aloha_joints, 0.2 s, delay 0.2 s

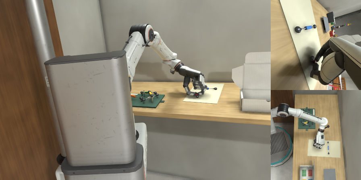R joints 23 52 69 -78 94 47, 553 -407 10, -57 -3 -82, 0 -100 4, 0, tips 25 51 154, 26 80 156, 9 61 94, -14 58 84, -30 58 76. Torso joints 520. Camera -706 -171 496, 94 10 -31, 7 -99 -11
[0.405, 0.912, 1.212, -1.369, 1.649, 0.816, 0.00, 0.025, 0.051, 0.154, 0.026, 0.080, 0.156, 0.009, 0.061, 0.094, -0.014, 0.058, 0.084, -0.030, 0.058, 0.076, 0.520]

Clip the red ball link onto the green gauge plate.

[0.304, 0.750, 1.425, -1.372, 1.598, 0.836, 0.00, 0.025, 0.055, 0.153, 0.027, 0.076, 0.154, 0.009, 0.064, 0.090, -0.014, 0.060, 0.080, -0.030, 0.059, 0.073, 0.521]
